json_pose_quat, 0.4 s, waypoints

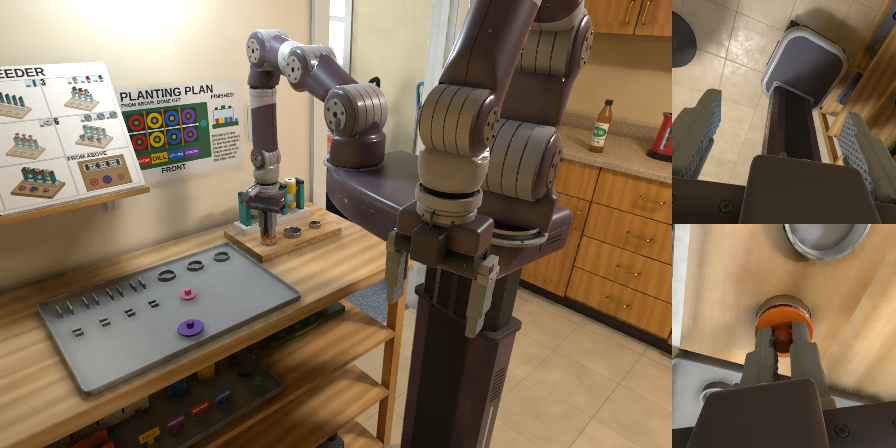R 96 -525 944, 0 -1 -100, -59 81 -1, 14. L 279 255 1214, 0 0 -100, 29 -96 0, 94. Base. Camera 651 559 1538, -54 -73 -42, -81 58 3
{"right": {"position": [0.096, -0.525, 0.944], "rotation": [0.001, -0.311, 0.950, -0.003], "gripper": 0.014}, "left": {"position": [0.279, 0.255, 1.214], "rotation": [0.001, -0.989, -0.148, 0.002], "gripper": 0.094}, "base": [0.000, 0.000, 0.000]}

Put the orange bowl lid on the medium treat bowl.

{"right": {"position": [0.096, -0.526, 0.941], "rotation": [0.003, -0.311, 0.950, -0.004], "gripper": 0.000}, "left": {"position": [0.278, 0.255, 1.214]}}
